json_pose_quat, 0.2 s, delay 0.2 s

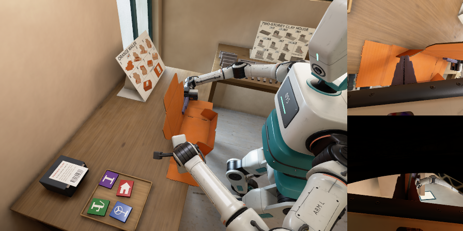R 539 -110 859, -2 100 -6, -98 -1 22, 3. L 496 161 875, 18 -55 -82, 43 -71 56, 1. Base. Camera 432 607 1547, 15 -69 -71, -96 -26 6
{"right": {"position": [0.539, -0.110, 0.859], "rotation": [0.423, -0.463, 0.564, 0.538], "gripper": 0.003}, "left": {"position": [0.496, 0.161, 0.875], "rotation": [0.301, 0.923, 0.238, 0.019], "gripper": 0.001}, "base": [0.000, 0.000, 0.000]}

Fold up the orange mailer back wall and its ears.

{"right": {"position": [0.539, -0.109, 0.858], "rotation": [0.422, -0.465, 0.564, 0.536], "gripper": 0.000}, "left": {"position": [0.512, 0.187, 0.875], "rotation": [0.323, 0.878, 0.343, -0.086], "gripper": 0.048}}
